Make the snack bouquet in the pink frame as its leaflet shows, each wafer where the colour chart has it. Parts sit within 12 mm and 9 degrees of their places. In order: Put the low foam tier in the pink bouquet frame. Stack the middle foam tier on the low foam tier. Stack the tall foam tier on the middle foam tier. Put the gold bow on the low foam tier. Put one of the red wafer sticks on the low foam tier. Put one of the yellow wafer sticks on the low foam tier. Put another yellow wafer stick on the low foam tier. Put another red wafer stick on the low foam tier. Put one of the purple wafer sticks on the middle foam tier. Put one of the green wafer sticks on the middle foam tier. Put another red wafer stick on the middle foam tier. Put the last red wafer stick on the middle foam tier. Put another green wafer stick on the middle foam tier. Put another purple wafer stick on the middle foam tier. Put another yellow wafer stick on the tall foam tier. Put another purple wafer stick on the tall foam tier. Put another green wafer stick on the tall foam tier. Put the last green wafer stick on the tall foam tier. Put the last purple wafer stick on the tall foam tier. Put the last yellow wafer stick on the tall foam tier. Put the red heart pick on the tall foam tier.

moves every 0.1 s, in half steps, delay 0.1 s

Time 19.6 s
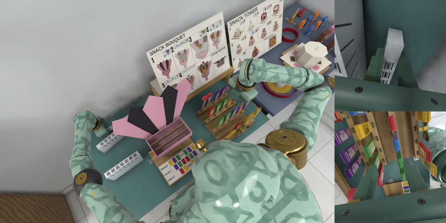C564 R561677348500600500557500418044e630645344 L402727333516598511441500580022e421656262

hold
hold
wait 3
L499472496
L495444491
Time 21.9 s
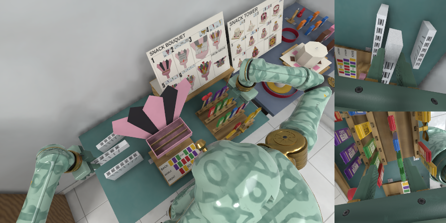C564 R561677348500600500557500418044e630645344 L415677282515598512441499581020e404632201

L584482446
L595488476499502498500e501484502
L597494515e492472547
L595500543
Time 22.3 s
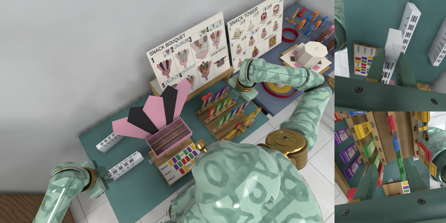C564 R561677348500600500557500418044e630645344 L434672268515598512442499582020e406630193

L593504556
L592506559
L593506561
L591506561
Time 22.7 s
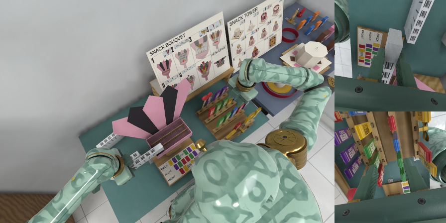C564 R561678348500600500557500418044e630645344 L451673277515598511443499582020e404624215

L588504560
L585504557
L574504548
L556502537
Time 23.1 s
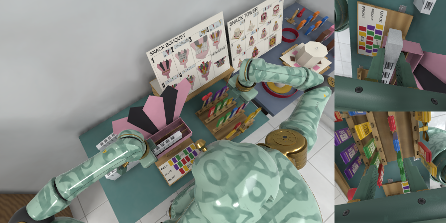C564 R561678348500600500557500418044e630645344 L473674292515598511443500582020e409619240

L532500521
hold
hold
hold
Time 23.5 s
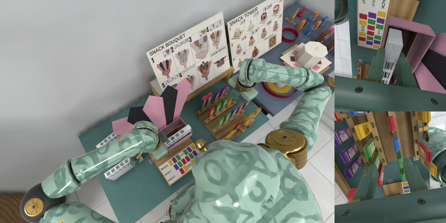C564 R561678348500600500557500418044e630645344 L480674297515598511443500582020e413617249

L501502502499502498500
L501506504
L501512502
L502518499
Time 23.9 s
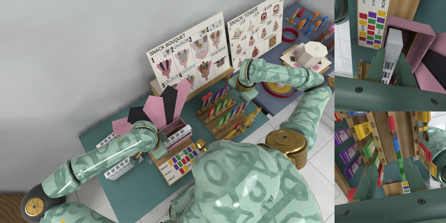C564 R561677348500600500557500418044e630645344 L480675298516598511443500582020e413618249

L502522499
L501524497
L501520497
L500516500
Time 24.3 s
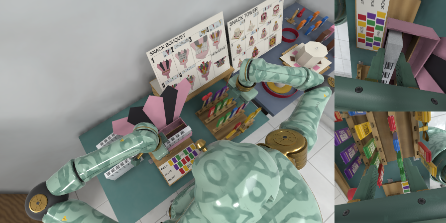C564 R561677348500600500557500418044e630645344 L480679298516598511443500582020e413621250

L500510500
hold
hold
hold
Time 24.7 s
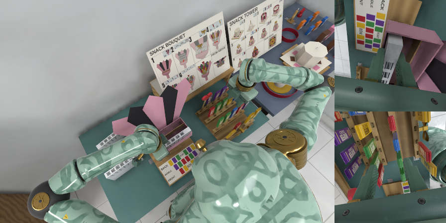C564 R561677348500600500557500418044e630645344 L480682298516598511443500582020e413623251

L499498498500500500510
hold
hold
hold
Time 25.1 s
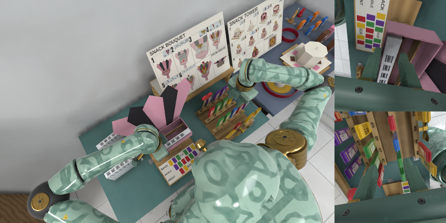C564 R561677348500600500557500418044e630645344 L480682298516598511443500582030e413623250

hold
hold
L494474495
L484450488
L457456470500498500500
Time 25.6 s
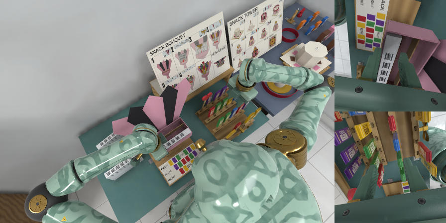C564 R561678348500600500557500418044e630645344 L479679297516598511443500582030e412622249

L431476453500496500518
L417490444500496500500
L413500444498496501500
L408510456498496501500
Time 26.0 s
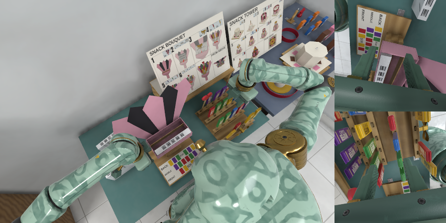C564 R561677348500600500557500418044e630645344 L466674289516598512441500581048e406621232

L406520473498496501500
L406530500498494501500
L410540528499494503500
L422546552501496502500
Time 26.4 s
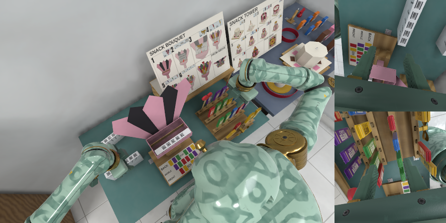C564 R561677348500600500557500418044e630645344 L444679284516598512438501579048e403628213

L434550565501496502500
L441550571501496502500
L441550573501496502500e504520558
L441550573501494502500e506518559
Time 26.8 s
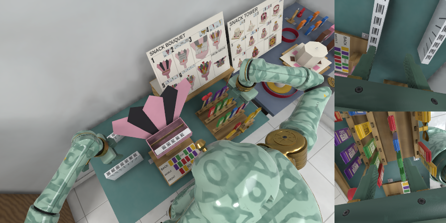C564 R561677348500600500557500418044e630645344 L429689298516598512436501577048e403634220

L441550571
L438552568503496501500
L437552560
L442546543
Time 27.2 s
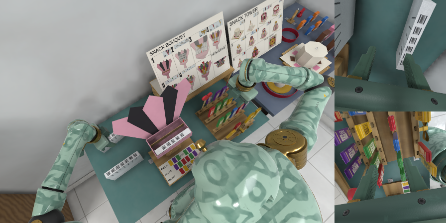C564 R561677348500600500557500418044e630645344 L416700313516598512434501575048e404639233

L452536528501498504500
L473522513
hold
hold
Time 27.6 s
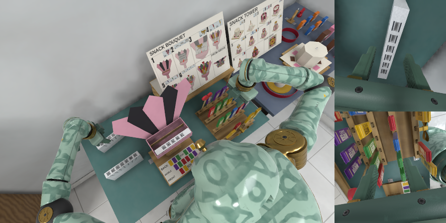C564 R561677348500600500557500418044e630645344 L407707318515598513433501574048e406644239

L500500500500500500500
hold
hold
L501516497
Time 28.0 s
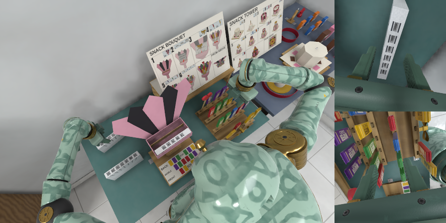C564 R561678348500600500557500418044e630645344 L407707318515598513433501574048e406644239

L499536498
L499548498
L499550496
L499540496
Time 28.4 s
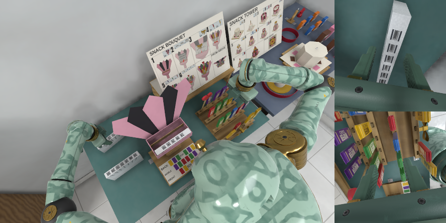C564 R561678348500600500557500418044e630645344 L407715317515598512433501574048e407648240

L497528499
L499514498
L500504500
hold
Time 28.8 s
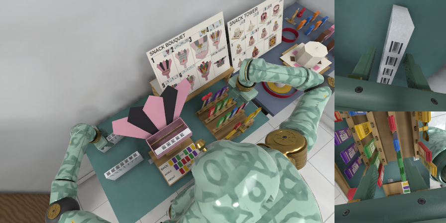C564 R561677348500600500557500418044e630645344 L407720317515598512433501574048e407651240

L500498500500500500472
hold
hold
hold
hold
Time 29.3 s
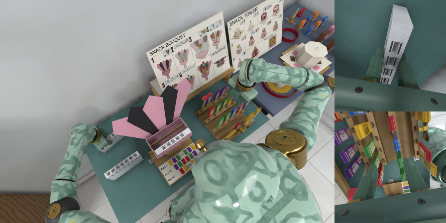C564 R561677348500600500557500418044e630645344 L407720317515598512433501574022e407651240

hold
L503472495
L507444487
L516426465501502502500e483456459
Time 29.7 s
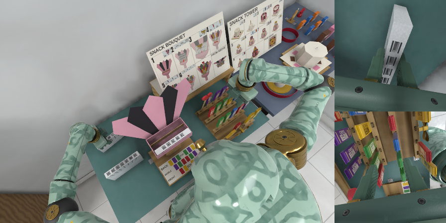C564 R561678348500600500557500418044e630646344 L407716317514598513433500574020e407650240

L529422445500504500500e481452441
L534422435499506498500e483456434
L537422430499506498500
L538424429499506498500
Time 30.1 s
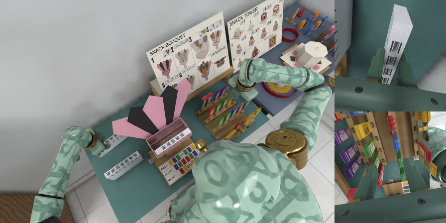C564 R561678348500600500557500418044e630645344 L413700305514598513435499576020e403641228

L538424429499506498500
L538422427497506499500
L538422427497506499500
L539424431499506498500
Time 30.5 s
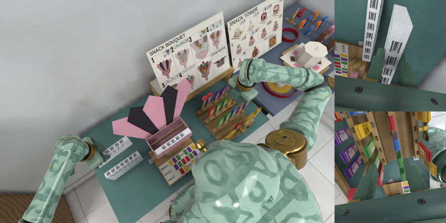C564 R561677348500600500557500418044e630645344 L422683290515598513439499579020e402633213

L545424436499506498500
L561432454497506499500
L580446481497506499500
L591468515
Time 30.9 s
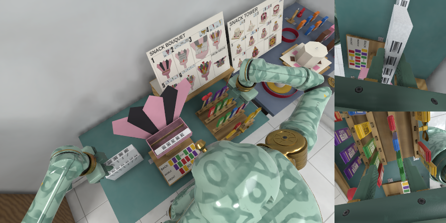C564 R561677348500600500557500418044e630645344 L431669279515598513442499581020e404628203

L595488543e503462581
L593500556
L593504561
L593506563
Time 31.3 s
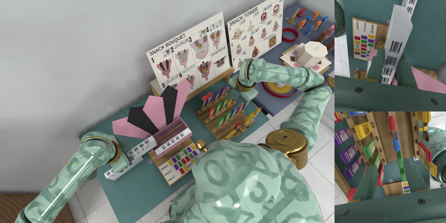C564 R561677348500600500557500418044e630645344 L451665286515598511443499582020e405620219

L593506563
L590504560
L588504558
L572504549
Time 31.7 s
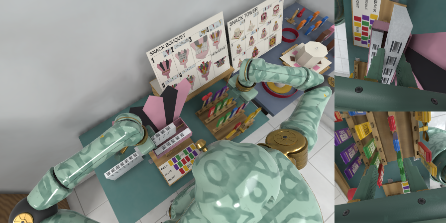C564 R561678348500600500557500418044e630645344 L470666300516598511443500582020e411615242

L556502537
L531500519
L511500507
hold
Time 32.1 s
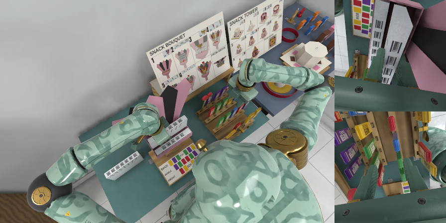C564 R561678348500600500557500418044e630645344 L482667308516598511443500582020e418613255

hold
L501502497
L501504497
L499510498
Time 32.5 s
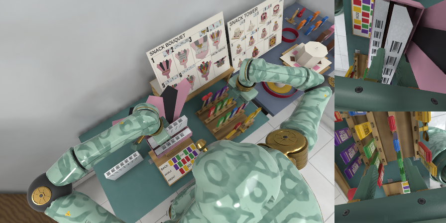C564 R561677348500600500557500418044e630645344 L482667308516598511443500582020e418614255

L499516498
L499520498
L500522500
L502522499
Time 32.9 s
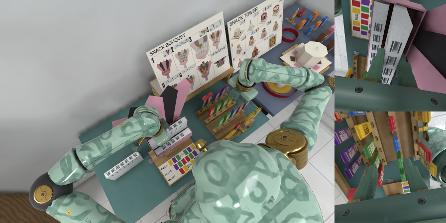C564 R561677348500600500557500418044e630645344 L482671308516598511443500582020e418616256

L502522499
L501522497
L499522498
L499520498
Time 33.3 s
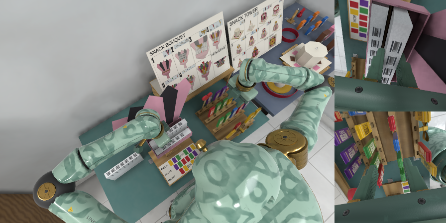C564 R561677348500600500557500418044e630645344 L482676308516598511443500582020e417619256

L500516500
hold
hold
hold
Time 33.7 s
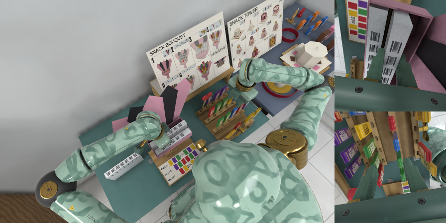C564 R561677348500600500557500418044e630645344 L482679308516598511443500582020e417621257

L500500500500500500510
hold
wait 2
L501498497
hold
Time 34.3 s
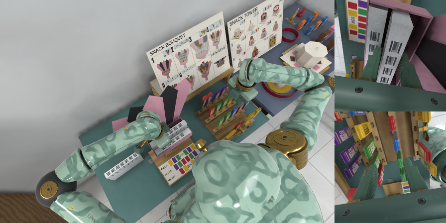C564 R561677348500600500557500418044e630645344 L482679308516598511443500582030e417621257

hold
hold
L491472497
L476448491499500503500
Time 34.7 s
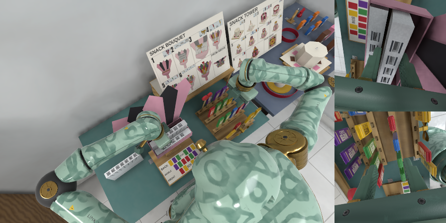C564 R561678348500600500557500418044e630645344 L482679308516598511443500582030e417621257

L446456475495500506500
L416478459494500508517
L400494454493500511500
L395502453493500511500
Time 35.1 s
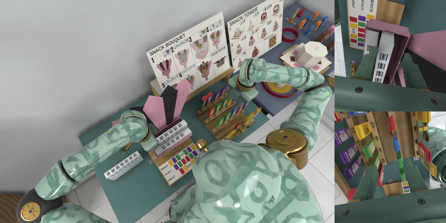C564 R561678348500600500557500418044e630645344 L471671303513599509443500582042e413616247

L394504452491500511500
L397510453491498511500
L403528457493498511500
L412552461495500510500
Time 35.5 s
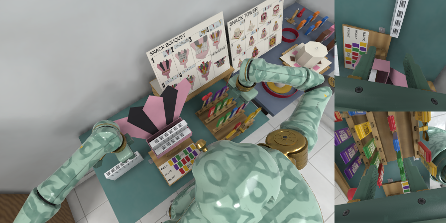C564 R561677348500600500557500418044e630645344 L446673292505600503442500581047e406619230

L436576470496500508500
L460592481497500505500
L480586490
L492568494
